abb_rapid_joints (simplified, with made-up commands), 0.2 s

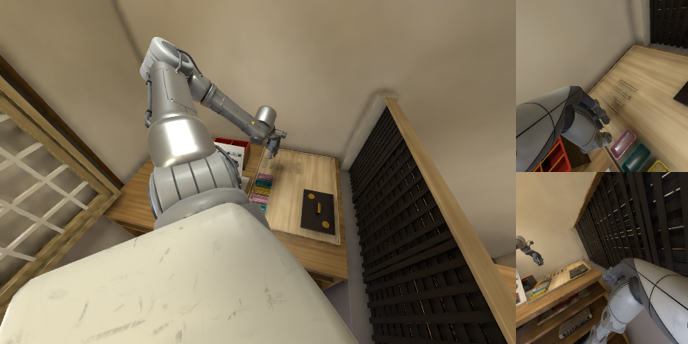R joints -59 5 10 138 91 -68 -27, 138 -165 125, 0 85 -52, 99 8 14, 104, tips 9 -10 133, 25 112 135, 6 113 135, -11 113 131. L joints -4 101 -38 116 50 -40 83, 419 610 182, -20 -15 -97, -78 -57 25, 14, tips 16 -35 134, 26 -66 135, 7 -65 135, -11 -44 71. Torso joints 918. Base. Head 64 48. Camera 84 73 764, 29 60 -75, 90 -43 0
T_ROB_R: MoveAbsJ [-59.5,4.8,9.7,137.7,90.9,-68.4,-27.4], v10, fine, tool0;
T_ROB_R: g_MoveTo 103.7;
T_ROB_R: Set_thumb [8.8,-10.0,133.1];
T_ROB_R: Set_index [24.9,112.3,134.9];
T_ROB_R: Set_middle [6.5,112.7,135.3];
T_ROB_R: Set_ring [-11.4,113.1,131.3];
T_ROB_L: MoveAbsJ [-4.3,101.0,-37.7,115.6,50.2,-40.1,83.4], v10, fine, tool0;
T_ROB_L: g_MoveTo 13.8;
T_ROB_L: Set_thumb [16.1,-35.5,134.3];
T_ROB_L: Set_index [25.6,-65.7,135.2];
T_ROB_L: Set_middle [6.5,-65.3,135.3];
T_ROB_L: Set_ring [-10.6,-43.6,71.4];
Set_torso [917.5];
Set_base [0.0,0.0,0.0];
Set_head [64.3,48.4];

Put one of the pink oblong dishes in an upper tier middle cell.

T_ROB_R: MoveAbsJ [-59.4,4.8,9.7,137.6,91.0,-68.5,-27.4], v10, fine, tool0;
T_ROB_R: Set_thumb [8.8,-9.9,133.1];
T_ROB_R: Set_index [24.9,112.2,134.9];
T_ROB_R: Set_middle [6.5,112.7,135.4];
T_ROB_R: Set_ring [-11.4,113.0,131.4];
T_ROB_L: MoveAbsJ [-3.7,92.1,-38.5,111.9,43.3,-46.2,89.6], v300, fine, tool0;
T_ROB_L: g_MoveTo 14.2;
T_ROB_L: Set_thumb [15.7,-35.6,134.3];
T_ROB_L: Set_ring [-10.6,-43.6,71.5];
Set_base [0.2,-0.1,0.0];
